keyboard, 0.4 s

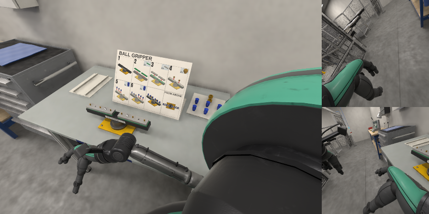R -282 460 164, -55 65 -52, -68 1 73, 96, tips 15 -12 123, 23 106 124, 6 106 125, -10 40 70, -22 38 66. L -480 456 53, -2 100 -1, 97 2 24, 40, tips 15 -19 124, 24 -75 125, 7 -74 125, -10 -40 66, -22 -39 59. Base. Head -42 43. Camera 568, 1 70 72, 100 -2 0

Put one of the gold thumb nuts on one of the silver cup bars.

R> r16 x10 thumb 0 10 1 index 0 -13 1 middle 0 -10 0 ring 0 0 -4 little 1 1 -1 L> d1 r2 w4 i1 e1 l1
